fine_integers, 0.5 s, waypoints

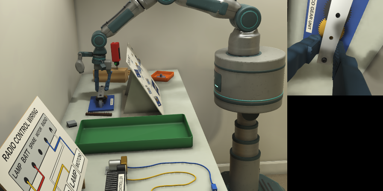R 760 51 66, 9 0 -100, 99 5 9, 27. Base. Camera 547 1839 657, 0 -94 -34, -100 2 -5
76010,5091,6632,21200,22264,1010,2680,0,0,0

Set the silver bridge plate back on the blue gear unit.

76103,5315,6621,21245,22208,1040,0,-1,-15,1
